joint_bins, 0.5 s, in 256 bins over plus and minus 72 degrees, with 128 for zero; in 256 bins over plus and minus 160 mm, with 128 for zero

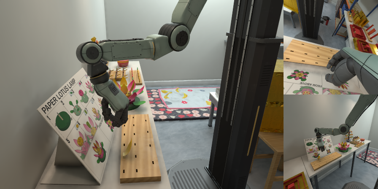R joints -19 25 67 11 -107 -127, 549 166 126, 23 -24 -94, -82 47 -32, 18, tips 19 38 149, 31 74 150, 8 75 150, -14 48 80. Torso joints 784. Base. Camera 573 877 517, -18 -91 -38, -98 20 0

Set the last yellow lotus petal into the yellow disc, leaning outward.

128 130 124 128 129 127 39 128 128 128 128 128 128 128 128 128 128 128 128 128 128 128 128
